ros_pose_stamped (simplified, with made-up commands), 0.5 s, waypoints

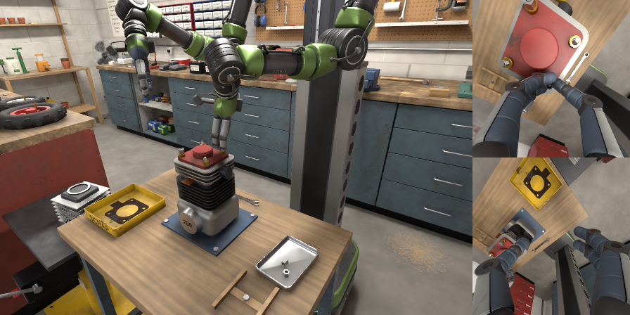R 535 -335 384, 0 0 -100, -59 -81 0, 70, tips 0 -45 145, 12 43 147, -12 43 146. L 509 -64 257, 7 -15 -99, -90 -43 0, 0, tips 0 10 146, 12 -1 144, -12 -13 147. Base. Camera 1027 395 549, -70 -56 -44, -61 79 -4
right_pose: {position: {x: 0.5346, y: -0.3354, z: 0.3845}, orientation: {x: -0.950, y: 0.312, z: -0.001, w: 0.001}}
right_gripper: {position: 0.0702}
right_thumb: {thumb_x: 0.0000, thumb_y: -0.0447, thumb_z: 0.1453}
right_index: {index_x: 0.0115, index_y: 0.0428, index_z: 0.1468}
right_middle: {middle_x: -0.0115, middle_y: 0.0426, middle_z: 0.1465}
left_pose: {position: {x: 0.5093, y: -0.0643, z: 0.2566}, orientation: {x: 0.843, y: -0.531, z: 0.070, w: 0.043}}
left_gripper: {position: 0.0000}
left_thumb: {thumb_x: 0.0000, thumb_y: 0.0098, thumb_z: 0.1455}
left_index: {index_x: 0.0115, index_y: -0.0007, index_z: 0.1435}
left_middle: {middle_x: -0.0115, middle_y: -0.0134, middle_z: 0.1466}
base: {forward: 0.0000, left: 0.0000, turn_left: 0.000}

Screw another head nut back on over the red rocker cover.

right_pose: {position: {x: 0.5350, y: -0.3347, z: 0.3844}, orientation: {x: -0.952, y: 0.307, z: -0.001, w: 0.000}}
right_gripper: {position: 0.0704}
right_thumb: {thumb_x: 0.0000, thumb_y: -0.0448, thumb_z: 0.1453}
right_index: {index_x: 0.0115, index_y: 0.0431, index_z: 0.1469}
right_middle: {middle_x: -0.0115, middle_y: 0.0429, middle_z: 0.1465}
left_pose: {position: {x: 0.5126, y: -0.0636, z: 0.2559}, orientation: {x: 0.950, y: -0.308, z: 0.056, w: 0.016}}
left_gripper: {position: 0.0189}
left_thumb: {thumb_x: 0.0000, thumb_y: 0.0192, thumb_z: 0.1452}
left_index: {index_x: 0.0115, index_y: -0.0151, index_z: 0.1451}
left_middle: {middle_x: -0.0115, middle_y: -0.0201, middle_z: 0.1467}
base: {forward: 0.0002, left: -0.0001, turn_left: 0.000}
